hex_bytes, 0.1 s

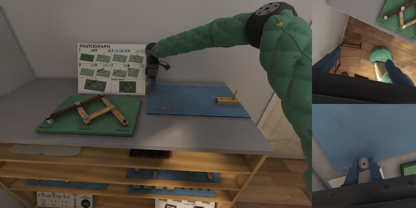R -14 419 803, 0 100 0, -15 0 -99, 24. L -589 -18 334, 0 100 0, 99 0 11, 110. Base. Head -6 34. Camera 467, 0 57 82, 100 0 0

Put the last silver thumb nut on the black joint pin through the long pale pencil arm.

7E48477578008007AEFF3800800800800800800000800800800800800
